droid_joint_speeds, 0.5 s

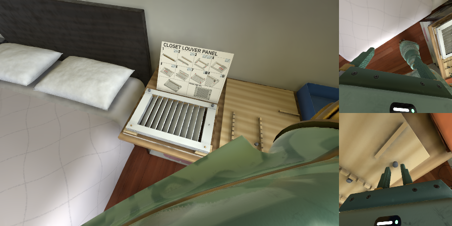R joints -15 16 85 72 50 -104 22, -41 -639 834, 0 0 -100, -97 -25 0, 28. L joints 113 -22 79 95 -62 -135 -28, 391 413 1369, 0 0 -100, 0 -100 0, 110. Torso joints 491. Base. Head -28 56. Camera 88 -33 1516, 49 -26 -83, -47 -88 0

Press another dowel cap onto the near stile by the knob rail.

[-0.01, 0.04, -0.07, -0.21, -0.08, 0.24, -0.12, 0.75, 0.00, 0.00, 0.00, 0.00, 0.00, 0.00, 0.00, 0.00, 0.000, 0.000, 0.000, 0.000, 0.00, 0.00]
